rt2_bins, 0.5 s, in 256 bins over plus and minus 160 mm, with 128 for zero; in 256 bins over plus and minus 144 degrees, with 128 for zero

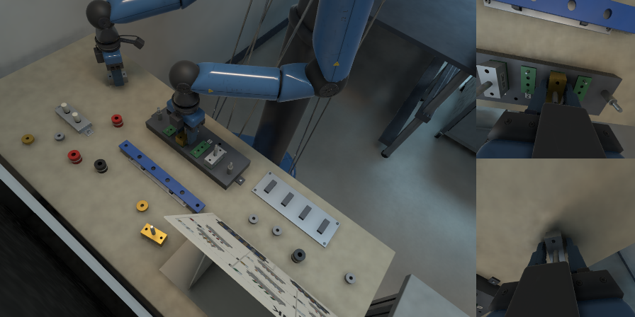R 446 -187 818, 0 0 -100, 2 -100 0, 41. L 302 124 851, 0 0 -100, 51 -86 1, 36. Base. Camera 444 647 1588, -29 -46 -84, -93 36 13

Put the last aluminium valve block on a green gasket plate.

0 128 128 136 128 128 128 208 128 129 137 128 128 128 159 128 128 128
